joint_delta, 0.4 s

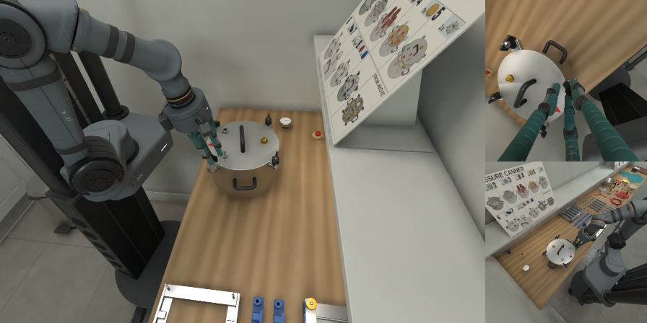R joints 51 -103 -7 133 -17 47 -142, 341 87 185, 19 15 -97, 12 -99 -13, 26. Torso joints 714. Base. Camera 626 -389 712, -26 65 -72, 94 34 -4

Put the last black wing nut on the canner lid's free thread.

R501502503505503490499493 B500500500
